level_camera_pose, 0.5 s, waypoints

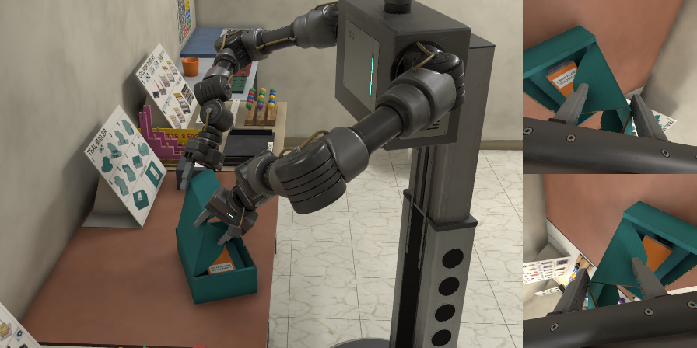R -191 813 1508, -30 76 -58, 58 62 53, 61. L -131 813 1302, -56 76 33, -77 -62 14, 61. Camera 1006, -1 45 89, 100 1 0
R452703627470576442558562553061 L467703575444576533423438514061

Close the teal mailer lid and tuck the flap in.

R464717631463571440551569550060 L479717579437571530429431515060
